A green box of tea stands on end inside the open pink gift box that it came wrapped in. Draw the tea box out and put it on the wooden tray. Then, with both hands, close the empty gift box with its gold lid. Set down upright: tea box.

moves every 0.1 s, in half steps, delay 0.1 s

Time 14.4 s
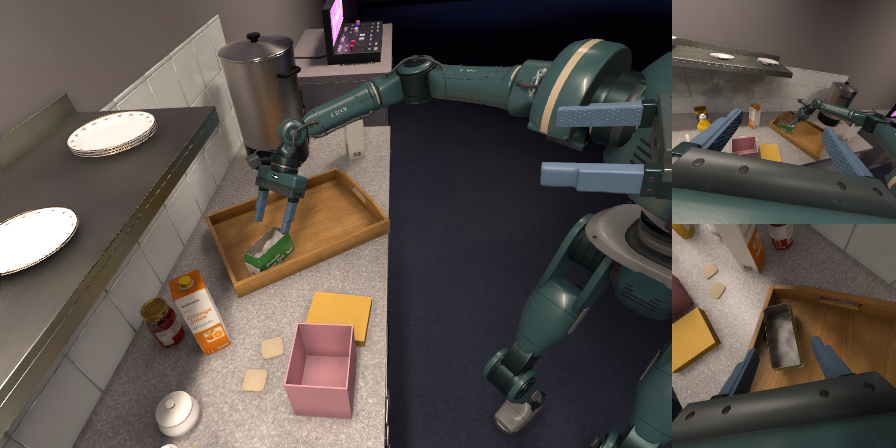C541 R446649426467583456419499558072e535586470 L546552339413517547548502588110e610606276

hold
R500500500
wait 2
R500508497
R498518496
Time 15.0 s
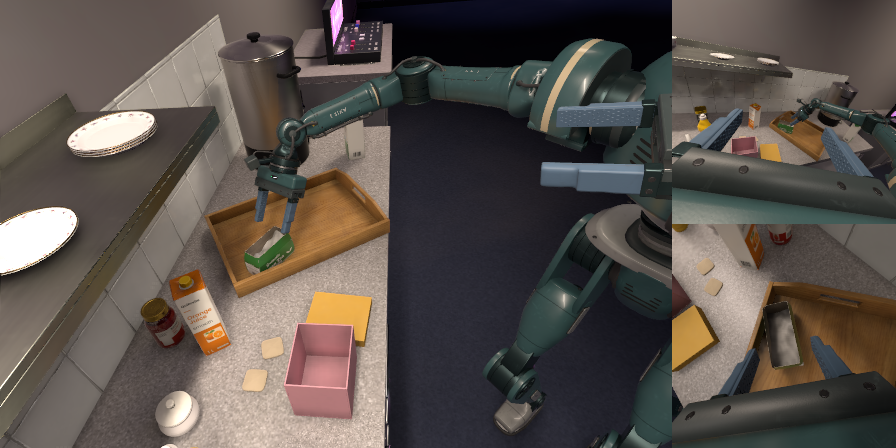C541 R446649426469585458419499558072e535587469 L546552339413517547548502588110e610606276

R500534494
R498544493
R497548492499500499500
R494548492
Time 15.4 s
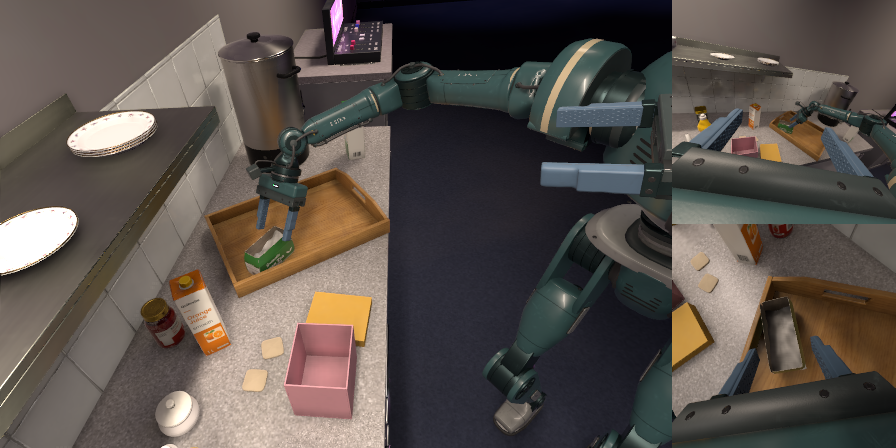C541 R446655425469585458419499558072e534590467 L546552339413517547548502588110e610606276

R495544490
R494538492
R494530495
R496520496
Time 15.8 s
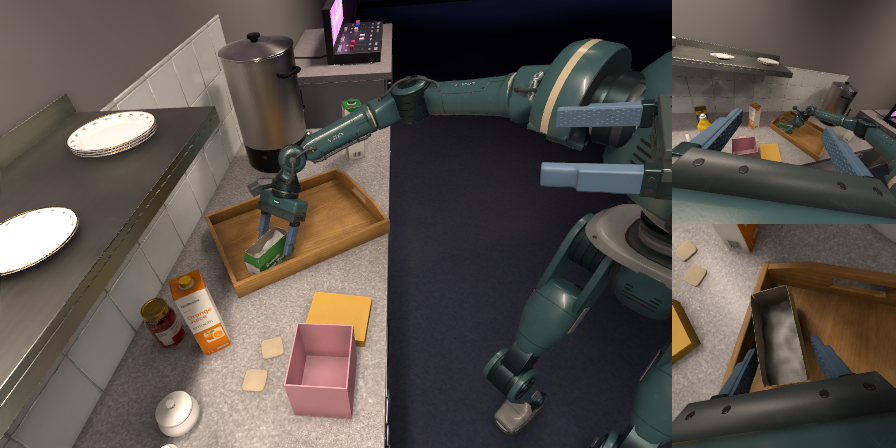C541 R445665423469585457418500558072e532596464 L546552339413517547548502588110e610606276

R500510497
hold
hold
R499500501500500500497
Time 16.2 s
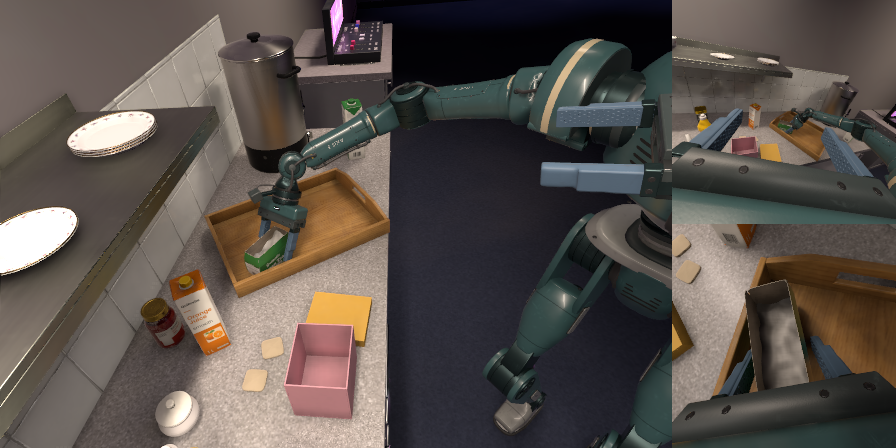C541 R445668422469585457418500558072e531598462 L546552339413517547548502588110e610606276

R499500501500500500496
R500500500500500500497
hold
R500500500500500500497
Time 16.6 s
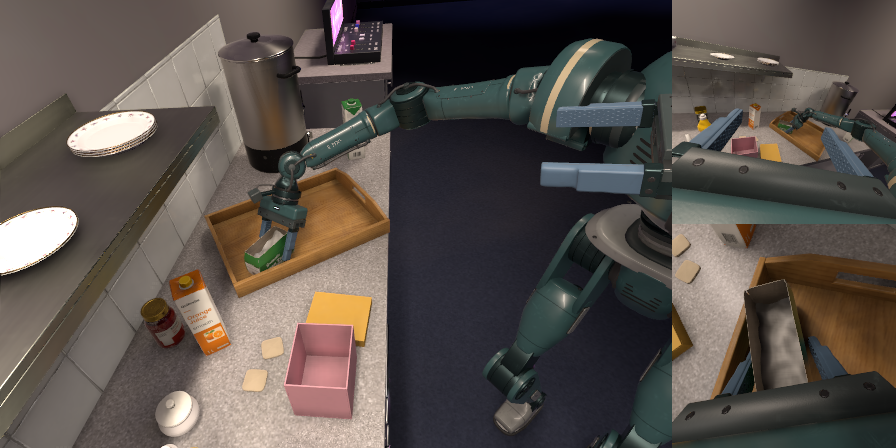C541 R444668423469585457418500558066e531598462 L546552339413517547548502588110e610606276

hold
R500500500500500500497
hold
R500500500500500500497
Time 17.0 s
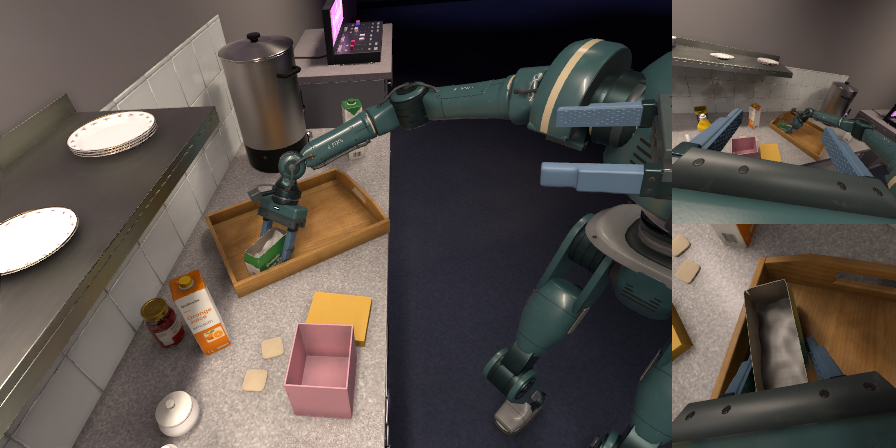C541 R444668423469585457418500558060e531598462 L546552339413517547548502588110e610606276

hold
R500500500500500500497
hold
R500500500500500500497
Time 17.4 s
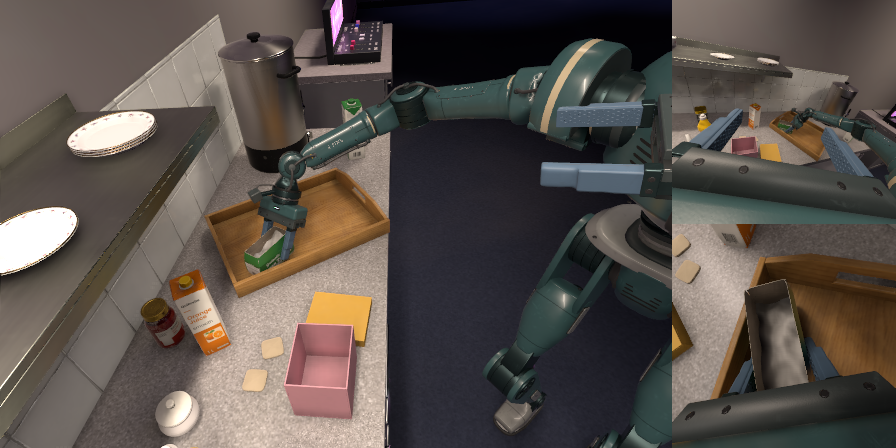C541 R444668423469585457418500558055e531598462 L546552339413517547548502588110e610606276

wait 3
R500488500
R500478503
R499472516
R501476531
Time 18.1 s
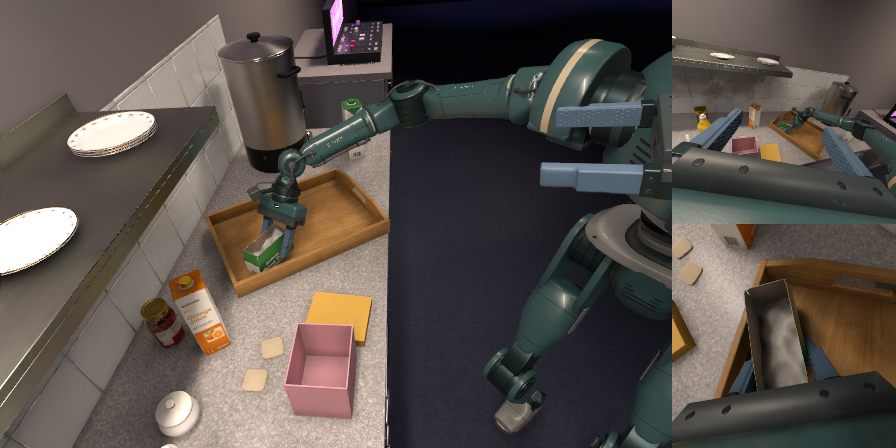C541 R444665423469585457418499558054e532596463 L546552339413517547548502588110e610606276

R502486542
R500498547
R499512537
R500522524
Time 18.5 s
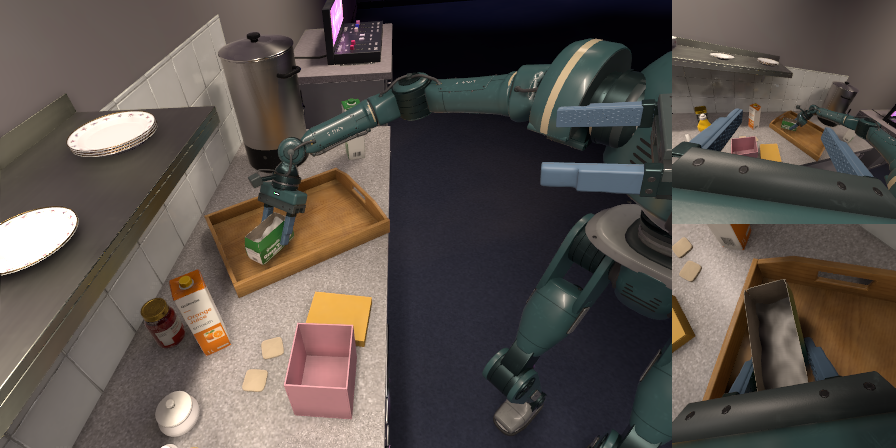C541 R445663431469585457418500558054e533594465 L546552339413517547548502588110e610606276

R499524510
R499520504
hold
hold
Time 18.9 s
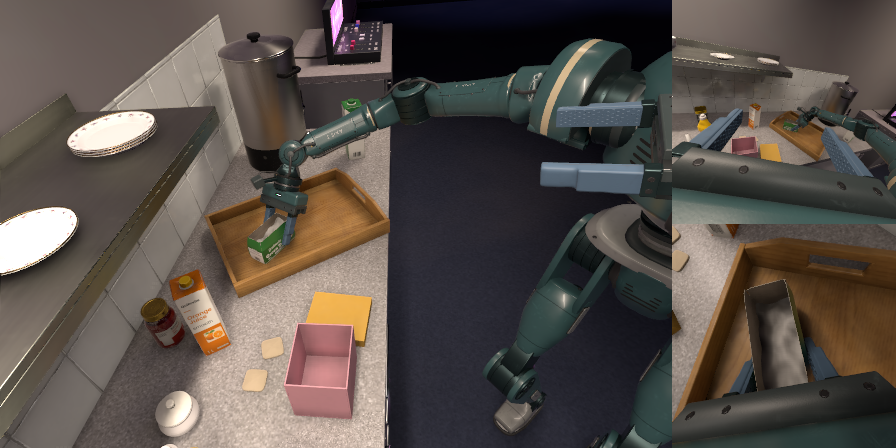C541 R444667434469585457418500558054e532596464 L546552339413517547548502588110e610606276

hold
R500500500500500500526
hold
hold
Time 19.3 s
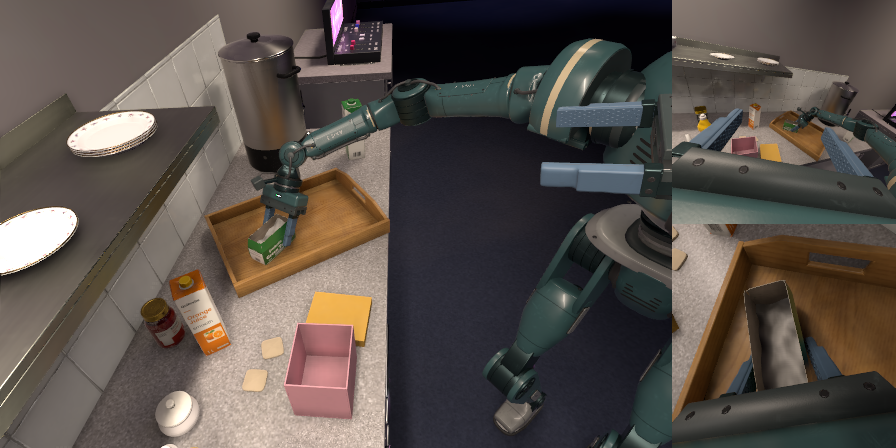C541 R444667434469585457418500558063e532597464 L546552339413517547548502588110e610606276

hold
hold
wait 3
R501492501
R501480501
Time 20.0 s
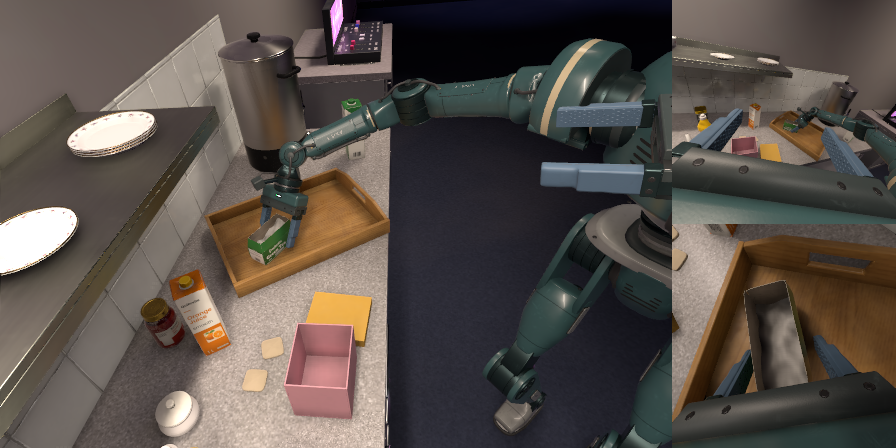C541 R444667434469585457418500558080e532597464 L546552339413517547548502588110e610606276

R503460503
R504442501
R507424498501498499500
R514420488504496498500
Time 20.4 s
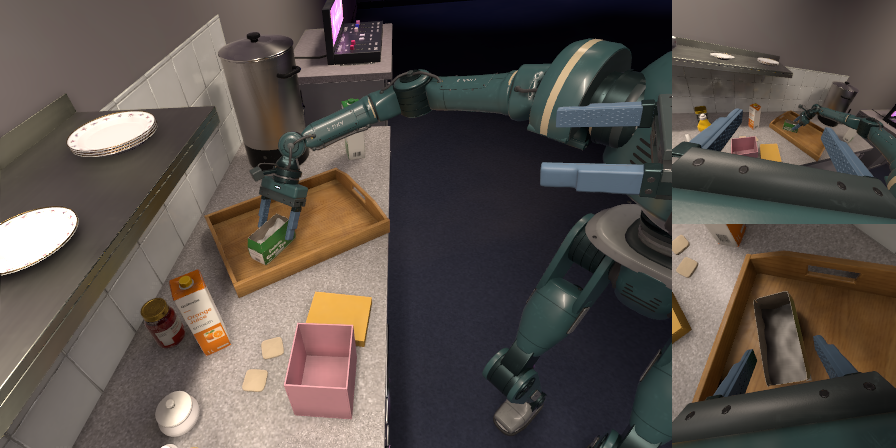C541 R445660435469585457419500558080e534592467 L546552339413517547548502588110e610606276

R527440462506490497500
R541470435508486497500
R548494422510484495500
R550504416510484495500
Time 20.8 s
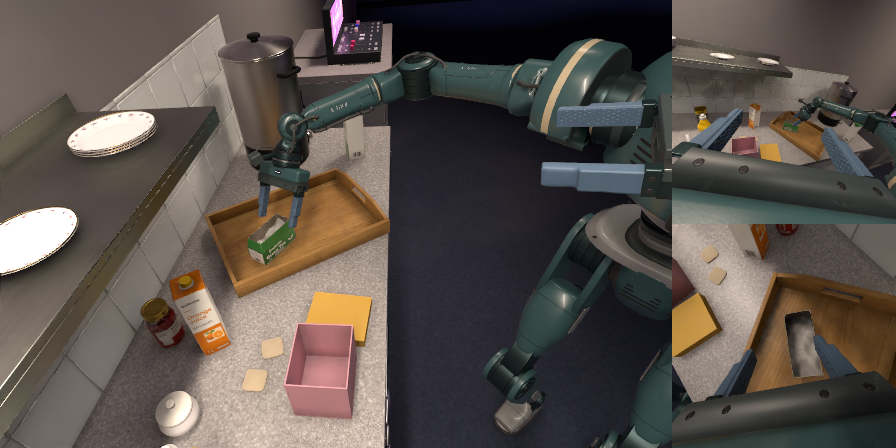C541 R450647427473587459415499553080e536584471 L546552339413517547548502588110e610606276

R550508416510484495500
R552510414510482495500
R552510414510482495500
R550510413511482494500
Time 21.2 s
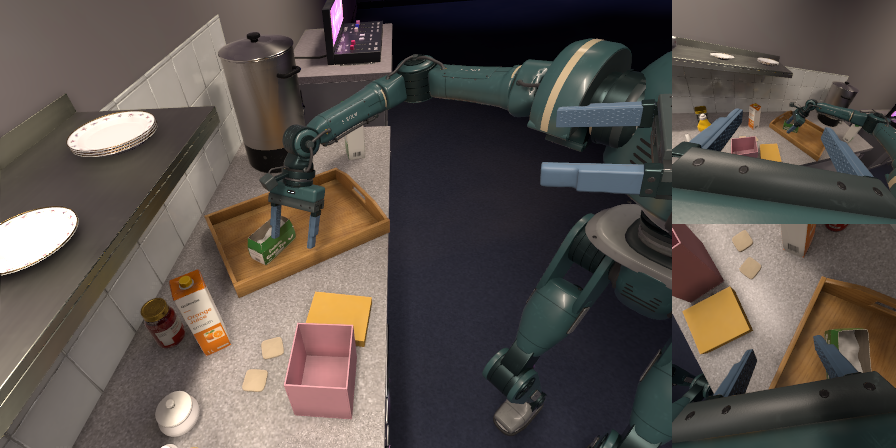C541 R461648409481591463409498542080e534586469 L546552339413517547548502588110e610606276

R549512415511484494500
R552516414510484495500
R550522416507484495500e477532457
R545528425507486495500e477530454
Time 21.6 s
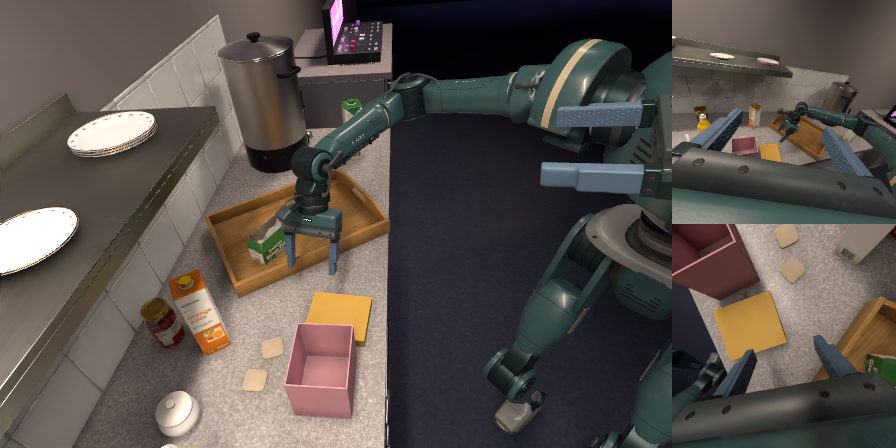C541 R472651389489594469404499529080e530594462 L546552339413517547548502588110e610606276

R537532436506488497500e481528458
R529532451504492498500
R519524468503496497500
R512516481501498499500
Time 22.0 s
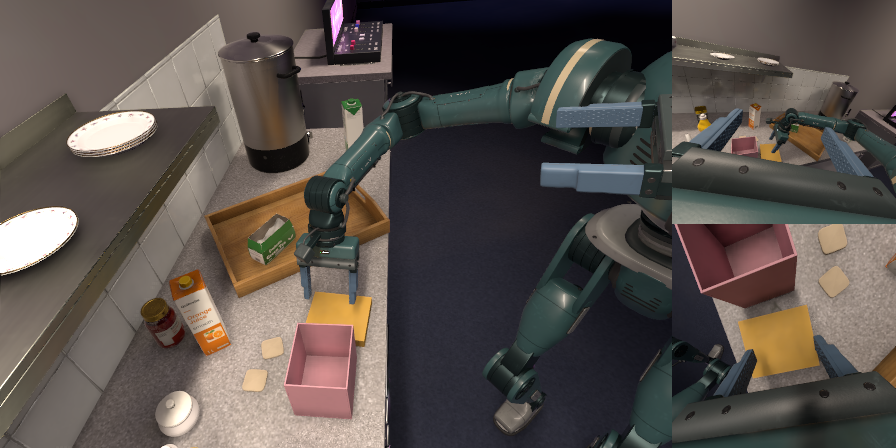C541 R481657375494596472402500521080e526600453 L546552339413517547548502588110e610606276

R504508493
R503504497
hold
hold
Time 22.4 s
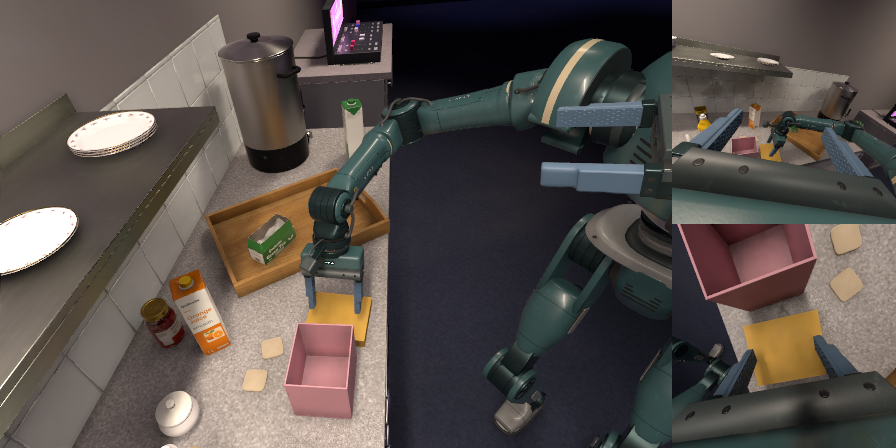C541 R482660373495596473402500520080e526602451 L546552339413517547548502588110e610606276

R500500500
hold
R500502500
R500510500
R500520500
R500528500
R500534500
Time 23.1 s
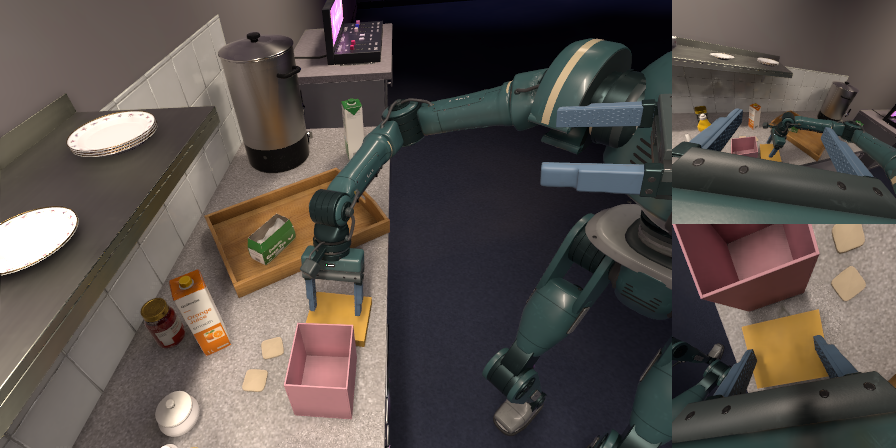C541 R482662373495596473402500520080e526602451 L546552339413517547548502588110e610606276

R500530500
R500522500500498500500
R500510500500496500500
R501510501500492500500
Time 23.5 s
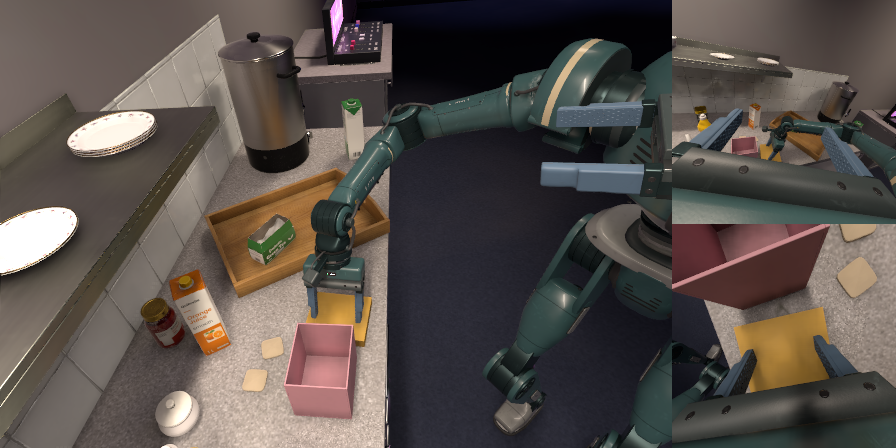C541 R482667373495596473402500520080e526604450 L547552339413517547548502588110e610606276

R503510503501486499500
R503510506501480499500 L497502500500500500460
R505510507501472499500 L496506502499500499460
R503510508501466499500 L492516503499500499460
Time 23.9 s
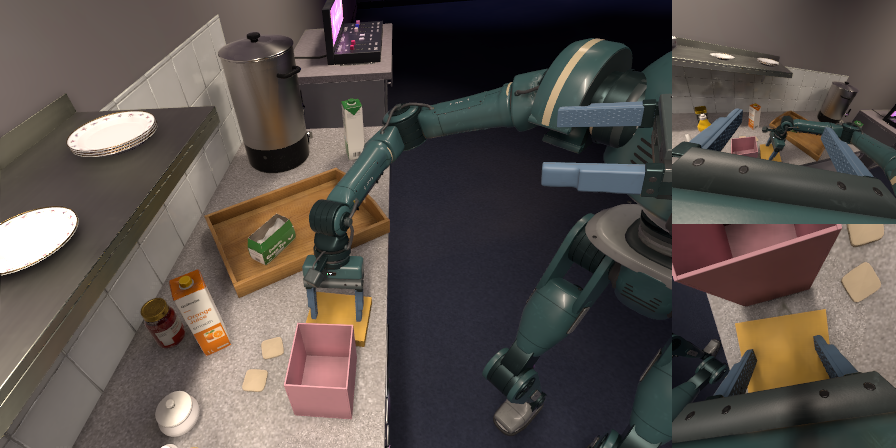C541 R482667373497596472401500511080e526604450 L547552339413517547548502588109e610606276

R505510510501464499500 L485528508498502496460
R506510508501462499500 L481540512497502494460
R506510511501462499500 L475552515495502493460
R506510511501462499500 L470566518495502493460
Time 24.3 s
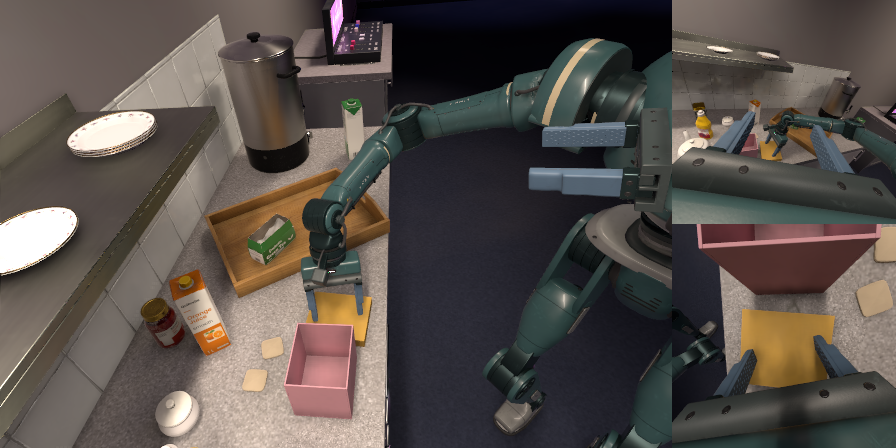C541 R483667374504596472401500487080e526604450 L544558341414520547549502587073e611609277

R506510514501462499500 L464576521495502490460
R506510511501462499500 L464580521495504490460
R506510511503462500500 L464580521495504490460
R506510508503462500500 L463582520494502489463
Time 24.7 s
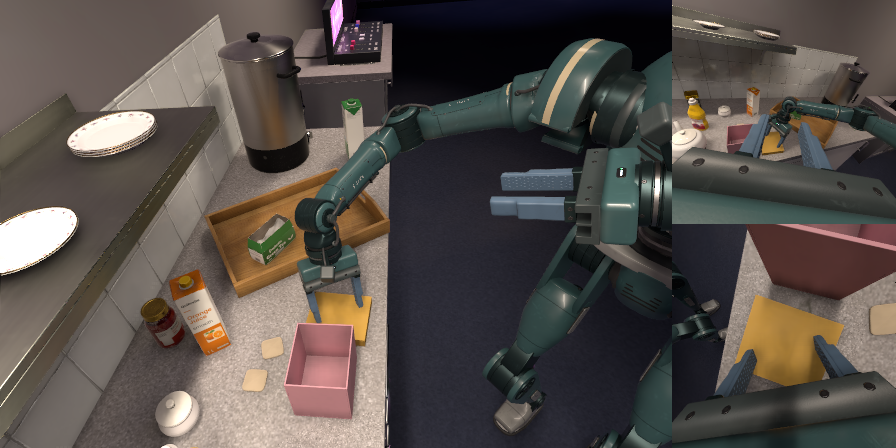C541 R484667376511596474408500462080e525604448 L537573345417527548551502586037e613616280

R505510510503462500500 L463580523493502490500
R503510508501462499500 L461580524493504490500
R502510507501462499500 L463582523495504490500
R504510504501464499500 L464582521495502490500
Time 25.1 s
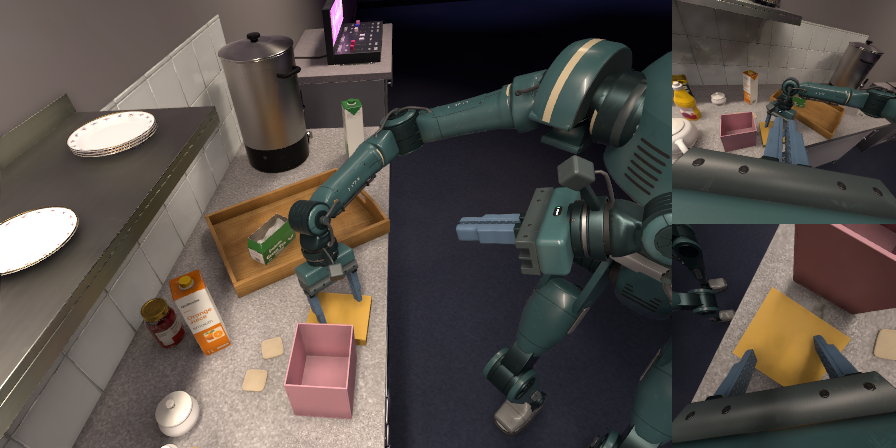C541 R484667377518596478421501439080e524604446 L529591350420535548553503585001e614621284

R506510500501468499500 L464582521494502489500
R504510501501474499500 L463580520493504490500
R506510500501480499500 L463580520494504492500
R506508500501486499500 L463580520495502490500
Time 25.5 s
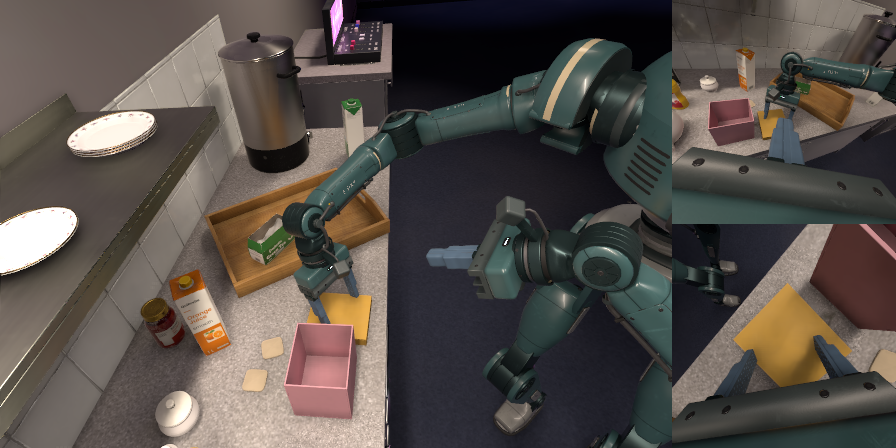C541 R485667378522596482436501423080e523605443 L521608355424543548555503584000e613625288

R506502500 L464580521494502489500
R503494500 L464580521494502489500
R495484506 L467578521495504490500
R483476512501498501497 L467578521494504492500
